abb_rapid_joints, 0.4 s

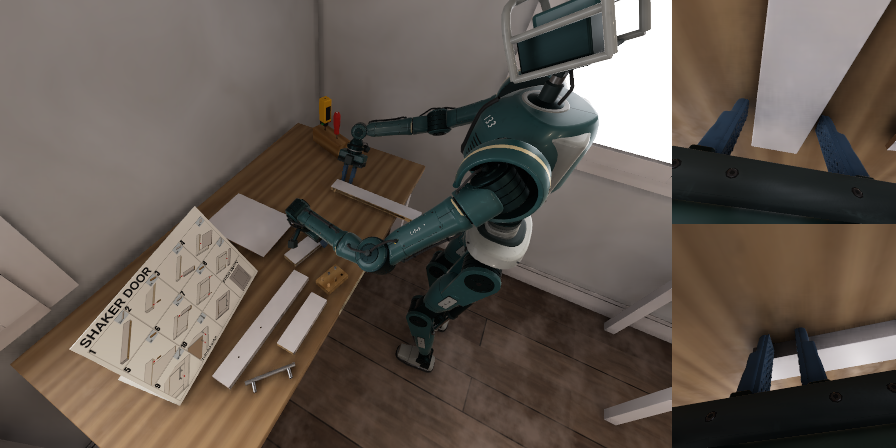R joints 50 12 -53 45 69 -70 -73, 564 -88 818, -1 42 -91, -100 -1 0, 24. L joints 41 33 -46 63 70 -80 -89, 507 248 819, -7 -33 -94, 98 -22 0, 71. Torso joints 491. Base. Camera 106 840 1719, 31 -58 -75, -87 -50 2
T_ROB_R: MoveAbsJ [50.2,12.2,-52.8,44.5,69.1,-70.4,-73.1], vmax, fine, tool0;
T_ROB_R: g_MoveTo 24.0;
T_ROB_L: MoveAbsJ [40.9,33.3,-46.2,62.7,70.4,-80.1,-89.3], vmax, fine, tool0;
T_ROB_L: g_MoveTo 71.2;
Set_torso [490.9];
Set_base [0.0,0.0,0.0];

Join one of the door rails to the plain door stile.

T_ROB_L: MoveAbsJ [41.0,33.1,-46.2,62.3,70.5,-80.3,-89.5], vmax, fine, tool0;
T_ROB_L: g_MoveTo 18.3;
